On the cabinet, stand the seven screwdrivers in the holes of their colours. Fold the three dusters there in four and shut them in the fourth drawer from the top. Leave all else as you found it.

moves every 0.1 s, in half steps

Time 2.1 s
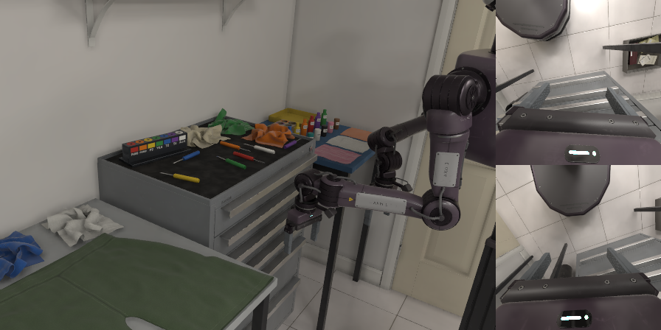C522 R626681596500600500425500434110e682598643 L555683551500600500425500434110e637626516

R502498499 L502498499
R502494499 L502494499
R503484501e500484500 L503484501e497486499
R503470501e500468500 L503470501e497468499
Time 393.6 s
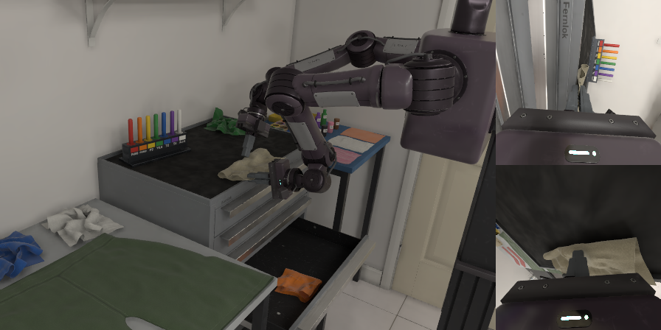C522 R509633603479584450574547547000e596540614 L512635568415522549481403511003e529553510

R504522500
R506520499500500500500
R504512500
hold
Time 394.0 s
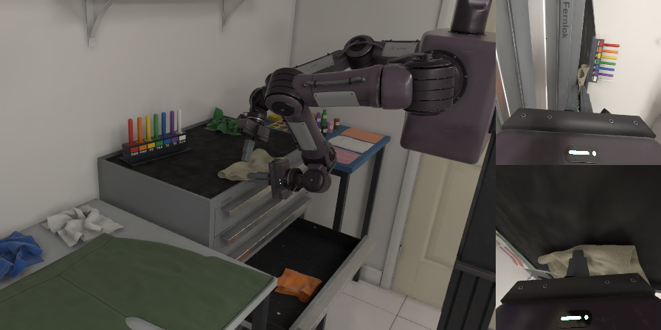C522 R509636603479584450574547548000e596544613 L512635568415522549481403511003e529553510

R504500498
hold
hold
L502494499494500501500
L504488500489502504500
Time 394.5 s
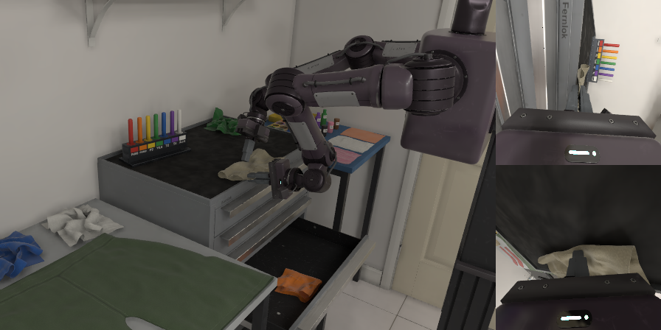C522 R509636603479584450574547548000e596544613 L512634568415523548481403513003e529553510

L504484500482504505500
L504480500476504506500
L505476502471506509500e492480493
L506476503469508510500e492476493
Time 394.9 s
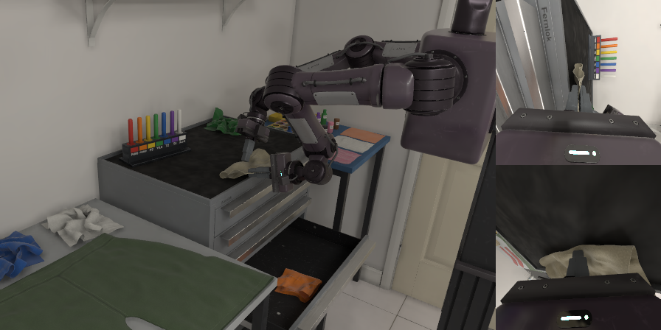C522 R509636603479584450574547548000e596544613 L512630568416527547487406531003e527551507

L506474506468508508500e494476497
L509474509468508508500e495482498
L509476509469510510500e497484495
L510476510469510510500e496488497
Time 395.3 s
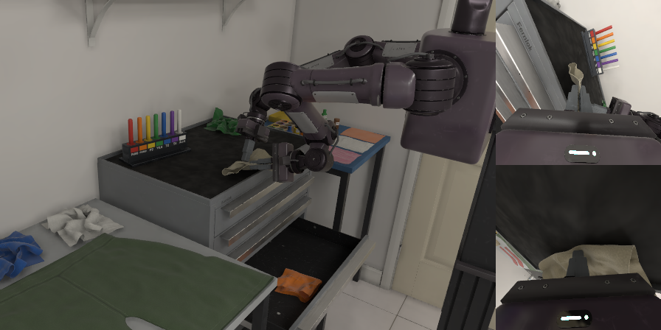C522 R509636603479584450574547548000e596544613 L513626570417532545495414551003e526548504

L511476512469510510500e499492498
L515476515469512510500e502494499
L516478516469512510500e501502502
L514480517469510510500e500508504
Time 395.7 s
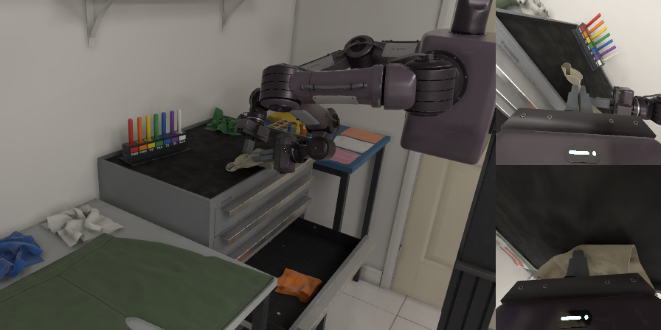C522 R509636603479584450574547548000e596544613 L515620574418537544508431572003e525550502

L514480517469512510500e505506504
L517482518469512510500e502518499
L519482522470514512500e505532488
L519482522470514512500e507538484
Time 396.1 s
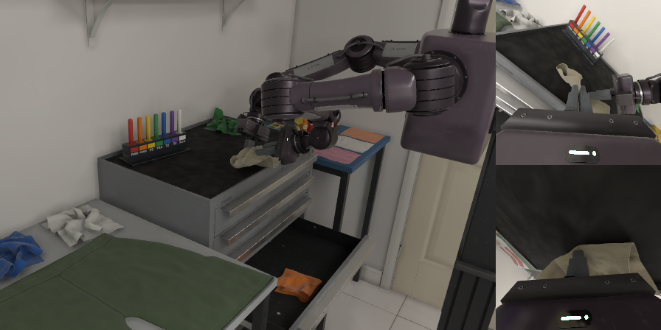C522 R509636603479584450574547548000e596544613 L517617579419541542520451585003e526557500

L519482522470514512500e511538491
L519486522470514512500e513534499
L521486525471514514500e515528506
L521488525471514514500e516524512
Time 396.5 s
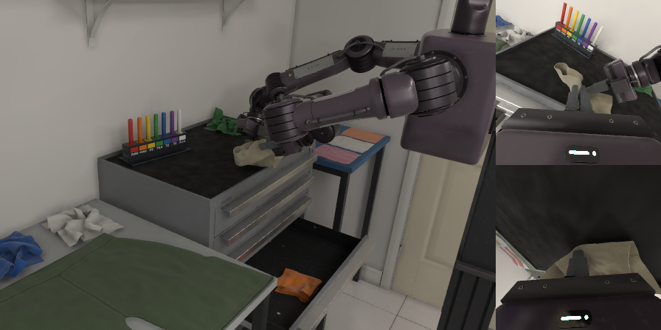C522 R509636603479584450574547548000e596544613 L520614584420543541532474591003e529568498

L522490524471516514500e515516519
L521492525471516514500e515510524
L521494525473514513500e515506526
L521494525473514513500e513500527
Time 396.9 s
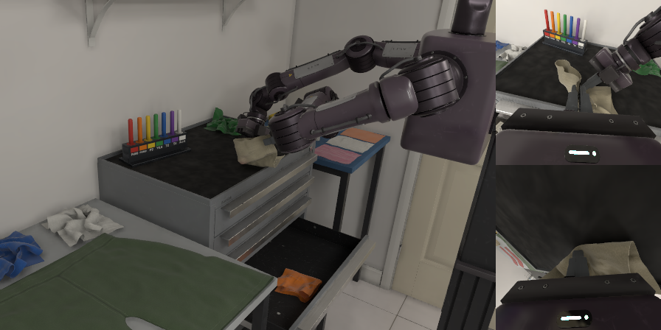C522 R509636603479584450574547548000e596544613 L524613590420544540544498590003e534573502

L521496525471516514500e512494530
L519498526471516514500e510488531
L518500524472514515500e508486532
L517502523472514515500e508482532
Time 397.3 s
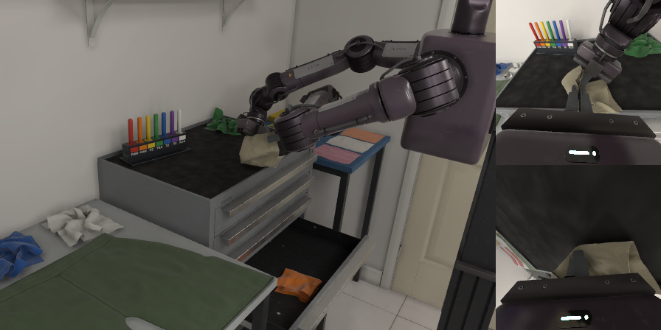C522 R509636603479584450574547548000e596544613 L527613596419544539552523582003e537574508

L517504523472514515500e507480533
L517506523474514515500e507478533
L516508521475514516500e508478532
L516508521473514517500e508478530
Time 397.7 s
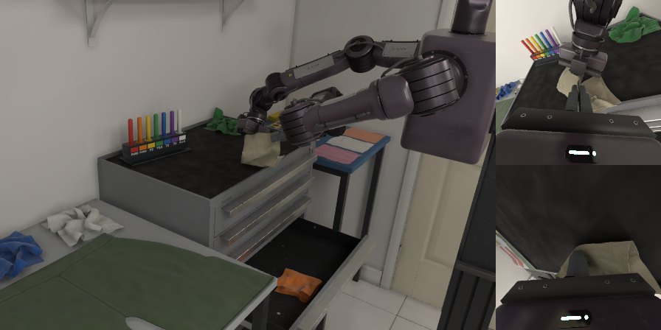C522 R509636603479584450574547548000e596544613 L530615602418543539556543571003e540572515

L515508519474514515500e508478527
L514510513479512512500e506480524
L509508509485508510500e505484518
L508504507489506509500e503486514
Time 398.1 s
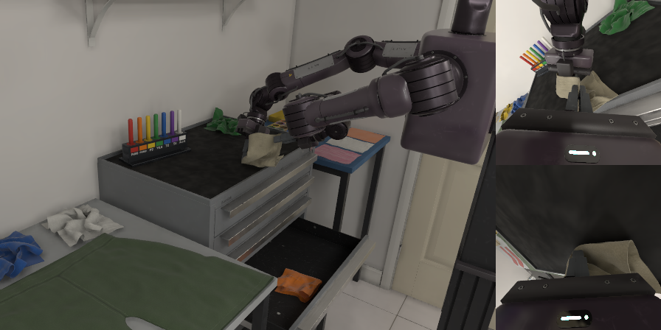C522 R509636604479584450574547548000e596544613 L533618606417540538556562555003e542570519

L505500502493504504500
hold
hold
hold
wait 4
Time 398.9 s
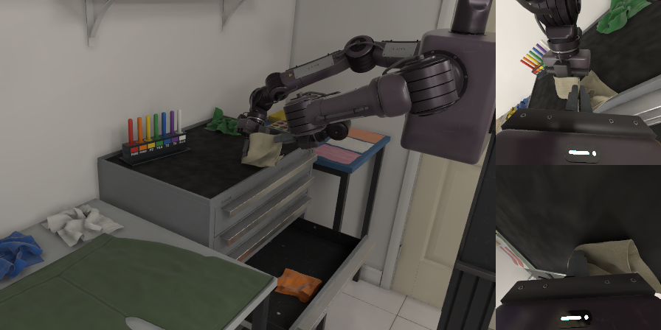C522 R509636604479584450574547548000e596544613 L533618607417540539556565552003e542569520

R503492501
R501484506 L502500499496502502500
R498482513 L503504505489506506500e499486507
R497482520 L504508511480508509500
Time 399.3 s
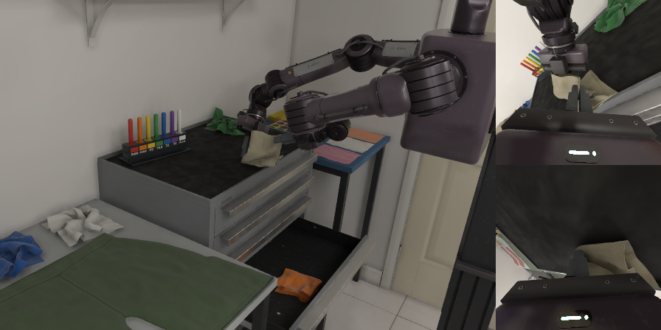C522 R508634606479584450574547548000e596543613 L533619608417540538555569547003e543569520

R496482525 L505512518475512512500
R493482533e485532472 L507514521474514515500
R497484531e488532475 L507516517472512515500
R501482527501504502500e493522483 L508518510473512517500
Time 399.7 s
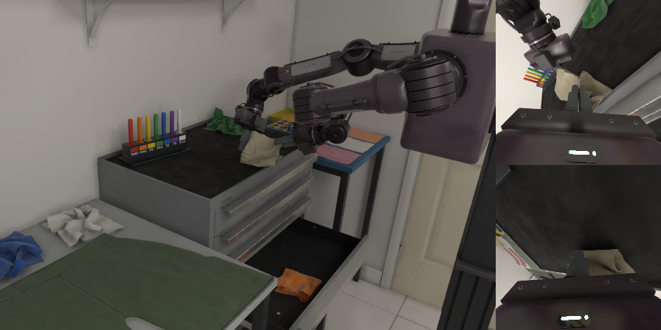C522 R506631614479584450574547547000e594546610 L534623613416539538550583526003e547565527

R508484523501506502500e499510498 L507520505473512517500
R512486518500508500500e505500509 L507520505474512519500e520496519
R514484522500508500500 L506520503474512519500e520498516
R513486520500508500500 L504520500475510516500e520498516
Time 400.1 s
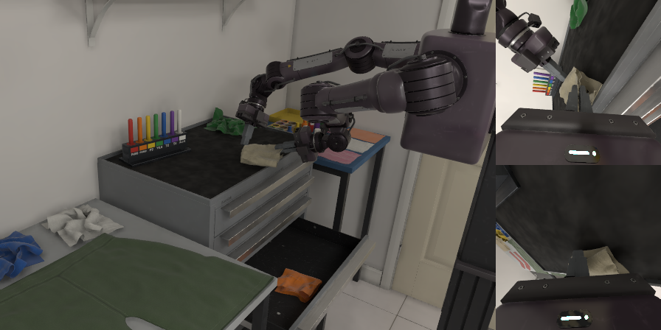C522 R508628620476584451577548543000e596544613 L535628614414534538538592503002e552564532

R511488517500506500500 L503516501476508515500e515502510
R509490513500504500500 L502516499482508512500e512502505
R508492510500504500500 L503512496487506509500e507502505
R506492503 L501506497490504508500e505502502
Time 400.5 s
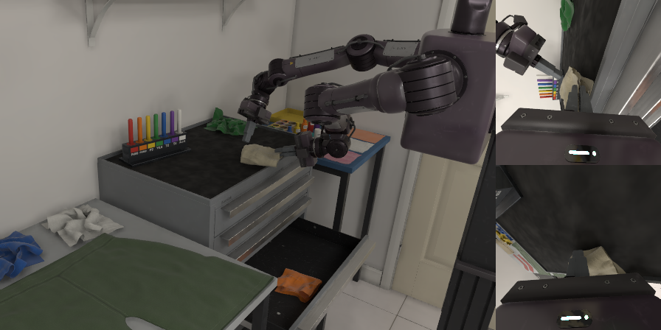C522 R509626623474584452578548540000e597543615 L535632615413531538529595489002e555565533

R506494499502502499500 L503502496495502503500
hold
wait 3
L501498497
R505498493
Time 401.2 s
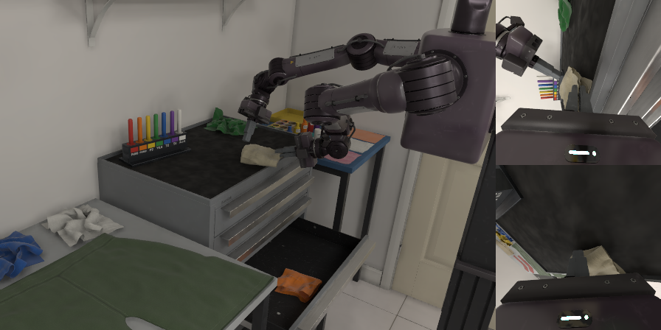C522 R509626624474584452579547540000e598542615 L535632615413531538529595488002e555566533

R506496490
hold
hold
hold
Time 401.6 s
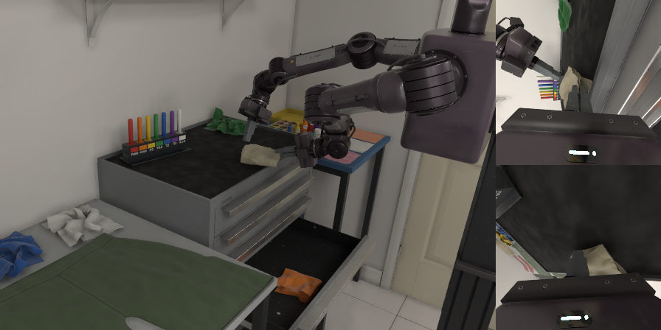C522 R509626623474584452579547540000e598541616 L535632615413531538529595488002e555566533

R504496495500506496500
R505494493500512491500
R506490490499520487500
R508488489502526483500
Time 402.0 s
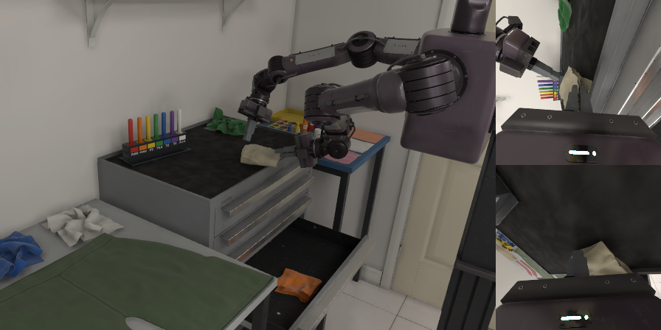C522 R509625622475585454585542532000e598540616 L535632615413531538529595488002e555566533

R507488492501528481500
R507488492501528481500
R508488489501526481500
R508488489501526481500
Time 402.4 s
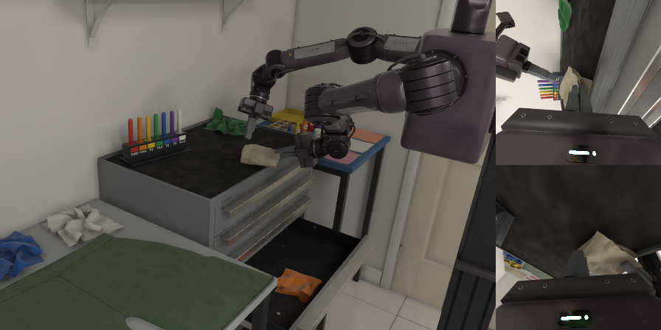C522 R510623621479589460595529513000e596537614 L535632615413531538529595488002e555566533

R509488488501528481500
R510490485503528480500
R514496481504528482500
R518498479505528484500
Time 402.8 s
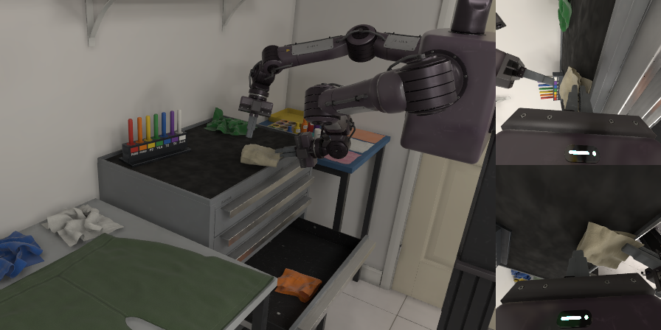C522 R511621619483592465599516495000e595535612 L535632615413531538529595488002e555566533

R521500479507528484500
R520500478507528484500
R519504476506530485500
R517512477506528485500
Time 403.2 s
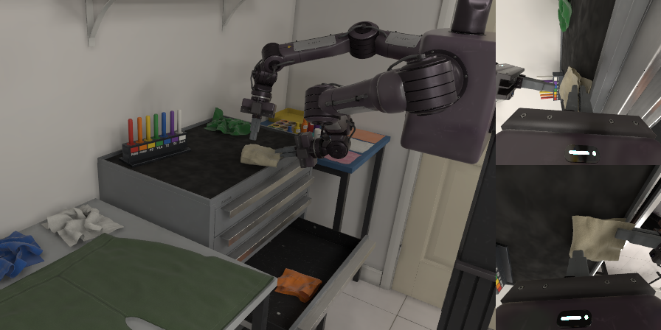C522 R515622615487596473595504470000e596533614 L535632615413531538529595488002e555566533

R514528483503516489500
R508542489502506495500
R506544494
R505540497
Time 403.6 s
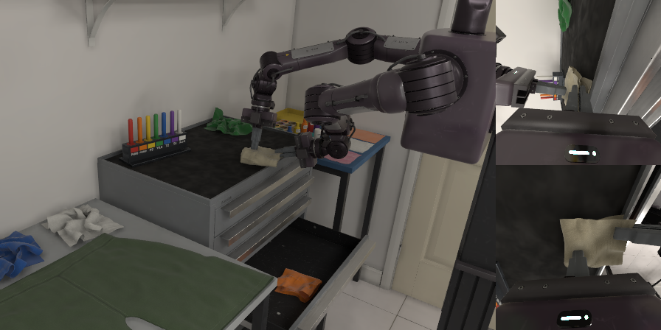C522 R516629613491597475593499463000e594538611 L535632615413531538529595488002e555566533

R504532495
R504524495
R504518495
R504512495
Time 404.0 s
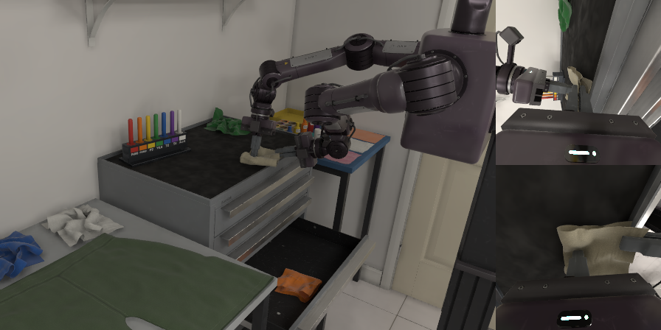C522 R516636613491597476593500463000e594542610 L535632615413531538529595488002e555566533

R504506495
hold
hold
hold
R506500494500502500500 L503498494500502500500
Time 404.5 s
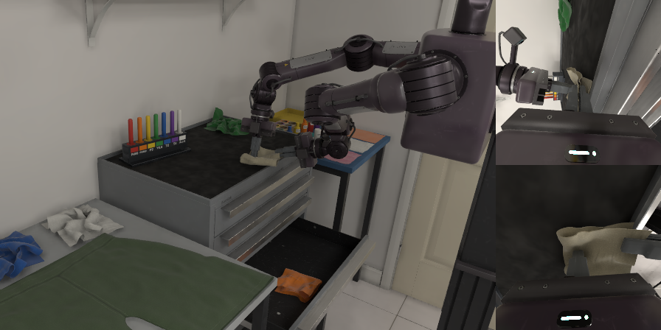C522 R516637613491597476593500463000e593543610 L535632615413531538529595488002e555566533

R510500492500506500500 L506498490500506500500
R513500491500510500500 L507496484500510500500e476492486
R515500490500512500500 L511496483500512500500e472490483
R517500489500512500500 L513496482500512500500e478488485
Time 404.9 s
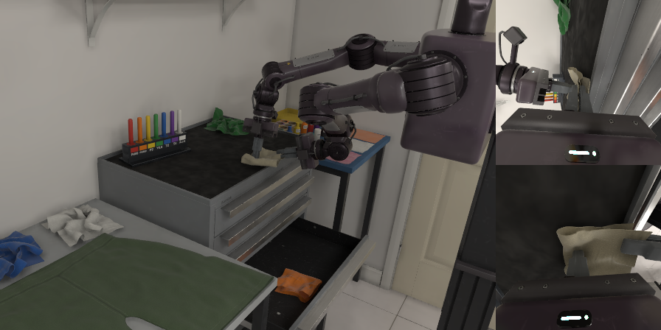C522 R518637612489596476591500458000e597542614 L537632613415531543528595486002e550565530

R515500490500512500500 L513496482500512500500
R513500491500510500500 L511496483500510500500
R512500489500510500500 L509496484500508500500
R510498490500508500500 L508498486500508500500
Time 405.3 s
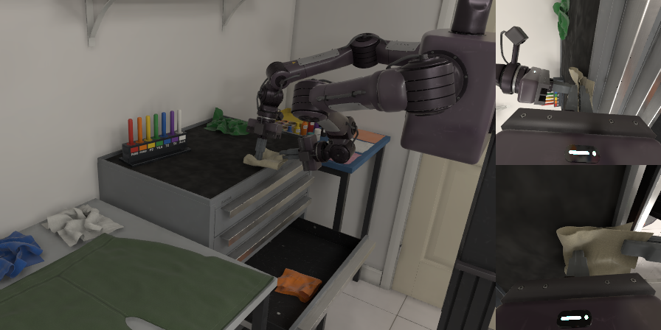C522 R520637610487596477586500450000e600542619 L539631610420531551527595484002e546562528

R508498493500504500500 L506498490500506500500
R504500495500502500500 L503498494
R503500496
hold
hold
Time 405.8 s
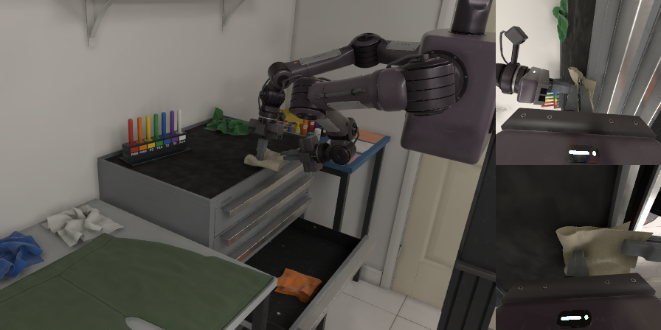C522 R521637610486596477585500448000e602542620 L540631609421531553526595483002e545561527

L501498497500500500510
hold
hold
hold
L503498496501500502497
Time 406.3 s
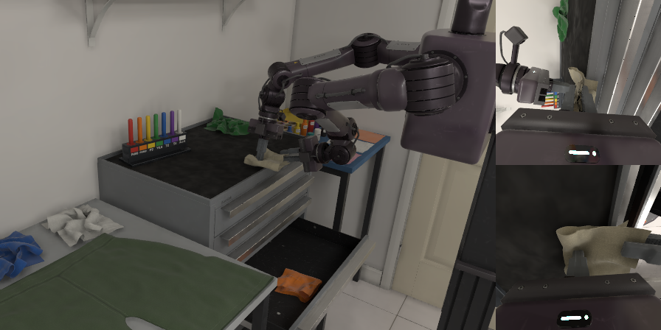C522 R521637610486596477585500448000e601542620 L540631609421532553526595483012e545561528

hold
L501498497500500500500
L501498497500500500509
L501498497500500500490
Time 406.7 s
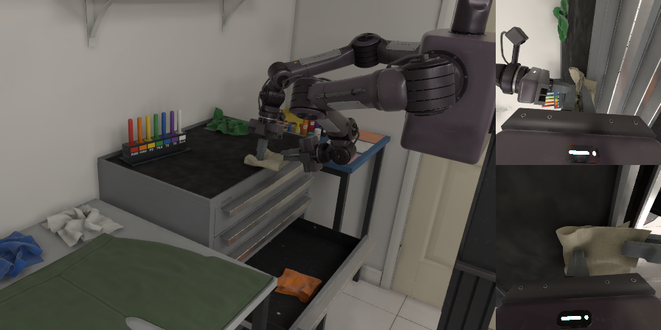C522 R521637610486596477585500448000e601542620 L540631609421531553526595483009e545561528

L501498497500500500503
hold
hold
hold
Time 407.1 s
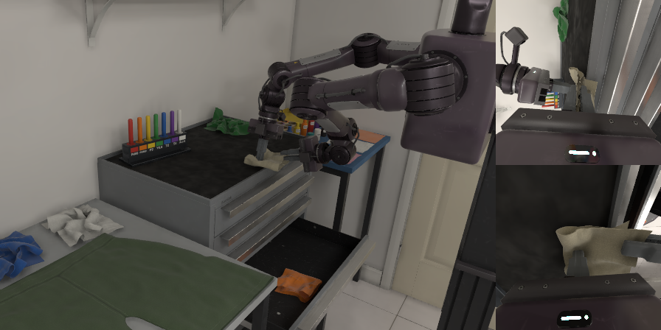C522 R521637610486596477585500448000e601542620 L540631609421531553526595483007e545561528

hold
hold
L507500492500500500505
L511500487500500500508
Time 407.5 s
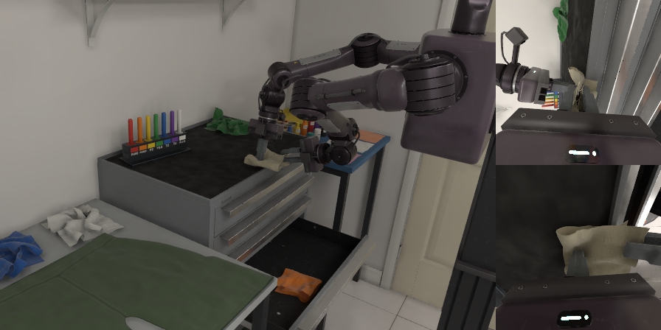C522 R521637610486596477585500448000e601542620 L541632608421531553526595483020e545561527

L518494483
L524490482500500500503
L528490480
L525492479500500500512
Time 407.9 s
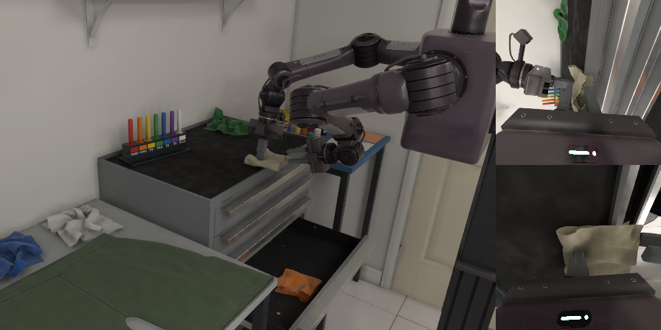C522 R521637610486596477585500448000e601542620 L546630604421531553526595482029e545566524

L523496480501500502500
L519502480505498504520
L511510483507496508500
L504516486506496511517
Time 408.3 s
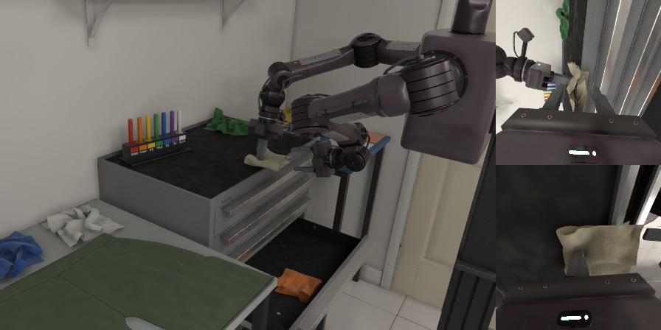C522 R521637610486596477585500448000e601542620 L549631601419528552523596485055e546571522

L501514490505496509500
L500510491503498505500
L501504493
hold
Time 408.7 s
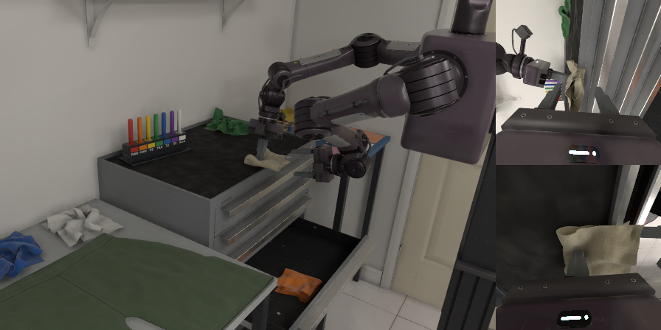C522 R521637610486596477585500448000e601542620 L549634600417523552519597488066e548572523

hold
L494498501
L488498507500498500500
L480496513
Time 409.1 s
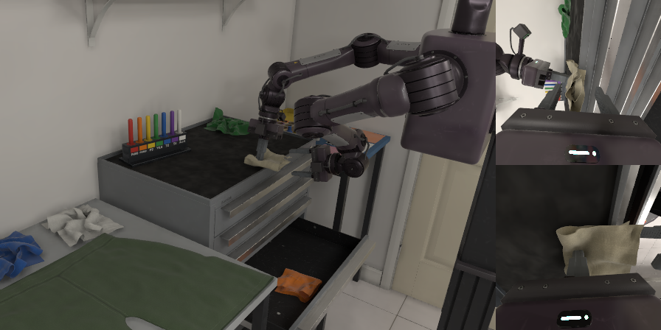C522 R521637610486596477585500448000e601542620 L547634601417523551519597488066e548571524

L475496516
L473498517
L473498517
L475498514
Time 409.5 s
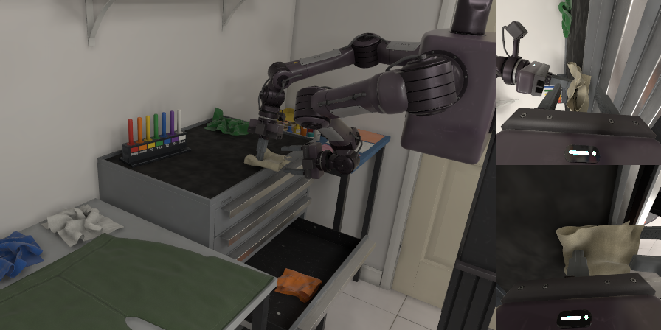C522 R521637610486596477585500448000e601542620 L540633606417523551519597488066e548566527

L481496511502500499500
L488496507
L492498502
L496498500
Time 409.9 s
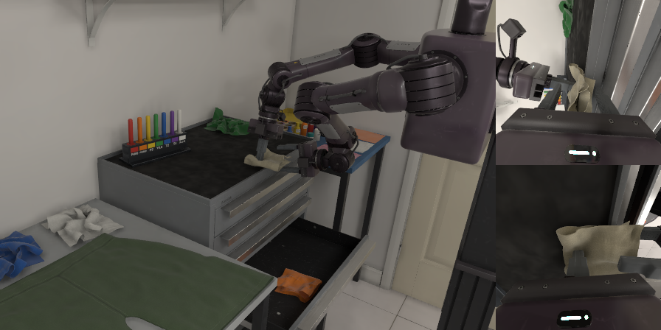C522 R521637610486596477585500448000e601542620 L538633608417523551520597488066e549564529

L499498498
hold
hold
L503500496501500502489
L504500495501500502466
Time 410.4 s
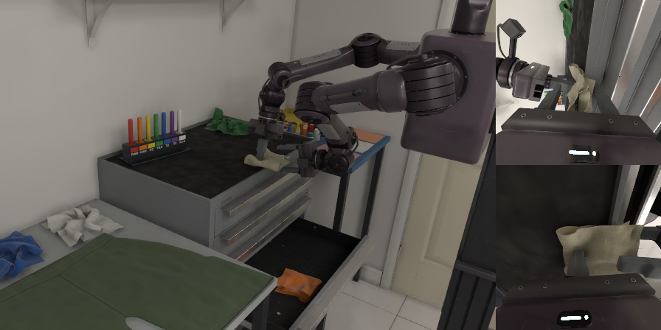C522 R521637610486596477585500448000e601542620 L538634608417522551519598489066e549564529

L506498494
L506498494500500500460
L503498496500500500460
L501500497500500500464
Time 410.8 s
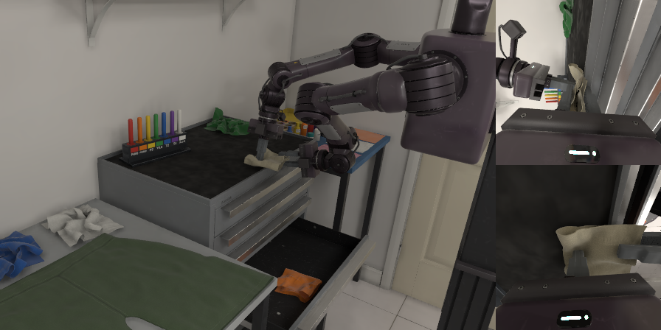C522 R521637610486596477585500448000e601542620 L538634607417522551519598489022e549564529

L499500498
L499500498
hold
hold
hold
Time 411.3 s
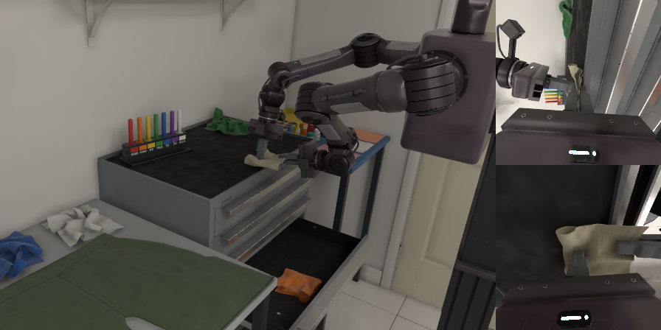C522 R521637610486596477585500448000e601542620 L538634608417522551519598489004e549564529

R503482496
R504462498 L502498495499500498500
R504444503 L508486486495498491500
R506434506500502500510e505460504 L517474477489498483500
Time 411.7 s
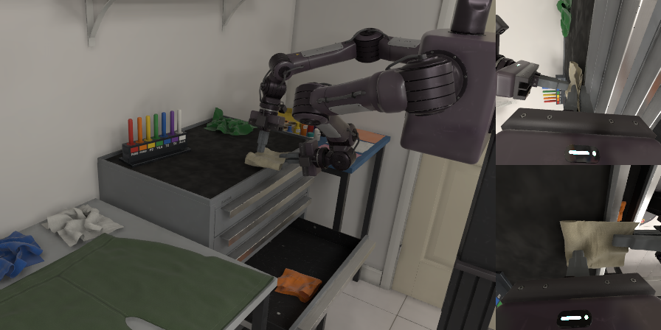C522 R521628611486596477585500447000e603538622 L539632606418528550524596486004e547564528

R509434520502502499507 L526464468485498476500e461522451
R513442536504502498509 L532458462485498472500e466554430
R516448541502504499500 L526464460484496470500e486578421
R516450541502504499508 L520472462484496470500e514590426
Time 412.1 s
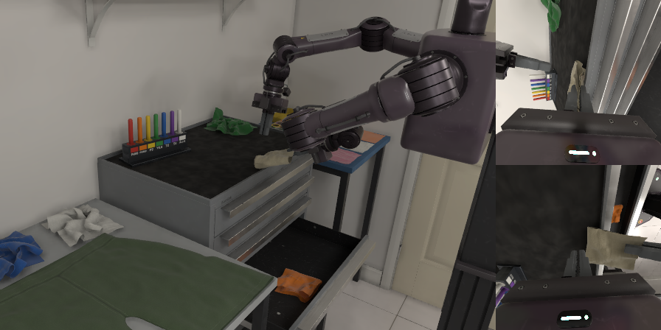C522 R524616619486597479584500445006e607529624 L545624599426551543545586475004e542576513

R516460537502506499500 L521478463484498470500e545600432
R514466533504510498503 L523480462484498470500e575604441
R514472529504512498500 L522482461484496470500e600594454
R512476525504514498503 L521482459484496470500e617576472
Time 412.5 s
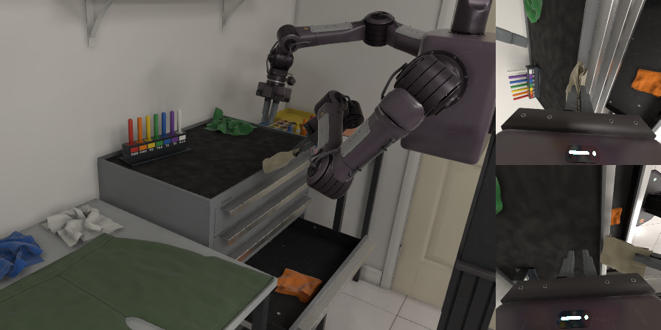C522 R527609627486597482579501439019e610525626 L549620591440572534564569466004e558599499

R512478525504514498500 L518484458483494468500e623556491
R513478527504514498503 L516490455484492470500e616536502
R513480527504516498500 L509506450488484475500e583520497
R512480525504516500503 L500520447493474479500e545512486
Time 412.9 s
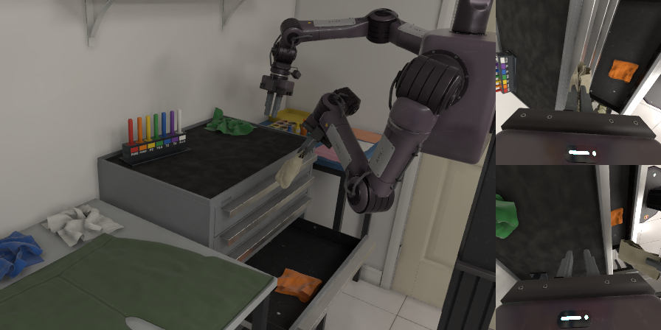C522 R529604633485598487571501430024e612523628 L551620581454587521580550467004e583609497

R510480522503514501500 L497526445495470482500e529510482
R509480520502512499503 L494528444496468484500
R510480522504512498500 L495530446498468483500
R512480521504514498503 L495530446498468483500
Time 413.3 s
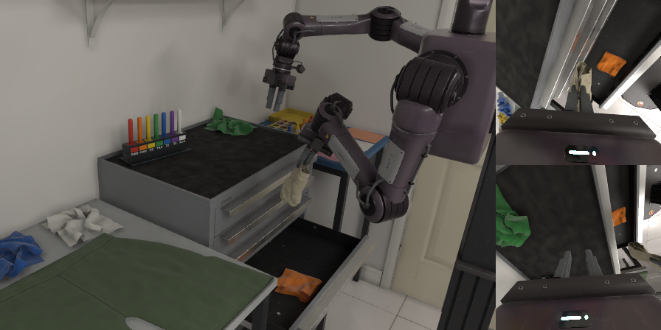C522 R531600639485598490564502423030e614521629 L550627569463593508592538487004e590611492

R511482519504512498500 L495528446496468484500e518506479
R509484516502510499500 L496528447496468484500e509506475
R507490508 L494534448498468485500e509504475
L490538449498468488500
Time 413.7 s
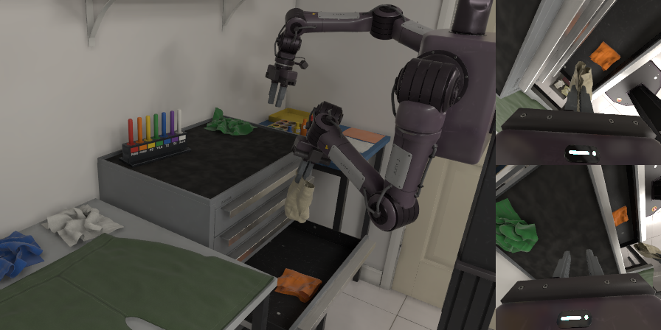C522 R532597642484598492559503419030e615520629 L549633559473596499596527507004e594612486

L486548453499466494500
L480558456501464497500
R501500497502502499500 L477562458502464499500
L479562459500464500500
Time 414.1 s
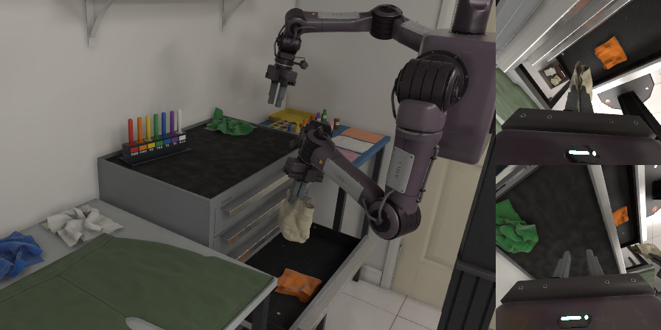C522 R532598642485599493559503419030e615520629 L544647548478597491590524536004e592613477

R503498496 L479562459500464500500
L479562459500466500500
L479562459501466502500
L480562461501464502500
